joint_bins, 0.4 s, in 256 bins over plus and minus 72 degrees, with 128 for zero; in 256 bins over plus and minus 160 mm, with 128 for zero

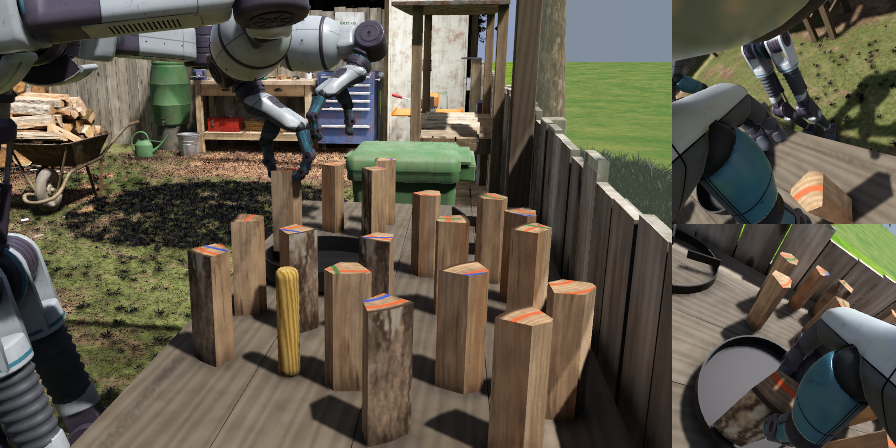R joints 107 1 -106 112 66 -100 136, 491 189 1072, -1 -1 -100, 91 -42 0, 44, tips 22 25 153, 30 89 154, 7 89 154. L joints 87 62 -76 76 114 -114 -122, 597 503 1116, 1 0 -100, 79 61 0, 91, tips 22 -2 153, 30 -113 154, 6 -114 154. Torso joints 559. Base. Camera 563 -1286 1344, 2 97 -26, 100 -2 -1

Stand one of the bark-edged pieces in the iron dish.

126 127 126 128 126 128 129 61 128 128 128 128 128 128 128 128 128 128 128 128 128 128 128 128 195 128 128 128 128 128 128 128 128 128 128 128 128 128
